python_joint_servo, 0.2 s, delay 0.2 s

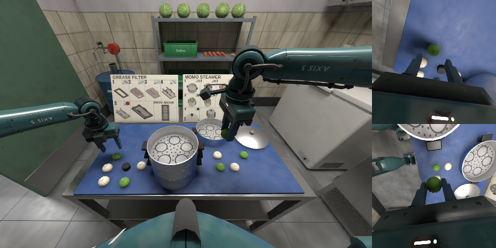R joints 114 39 -102 111 -71 87 -28, 405 -135 245, -1 0 -100, 99 12 -1, 36. L joints 94 60 -107 97 -90 77 53, 469 329 92, 0 0 -100, 27 -96 0, 56. Torso joints 387. Base. Head 0 40. Camera 115 0 525, 77 0 -64, 0 -100 0
right.servo_j([1.997, 0.679, -1.782, 1.935, -1.235, 1.519, -0.484])
right.gripper.move(0.036)
left.servo_j([1.645, 1.043, -1.864, 1.692, -1.565, 1.337, 0.919])
left.gripper.move(0.056)
torso.move(0.387)
base.move(0.000, 0.000, 0.000)
head.move(-0.001, 0.698)

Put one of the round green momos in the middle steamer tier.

right.servo_j([1.967, 0.370, -1.702, 1.696, -1.199, 1.543, -0.546])
right.gripper.move(0.033)
left.servo_j([1.599, 1.033, -1.875, 1.673, -1.594, 1.286, 0.916])
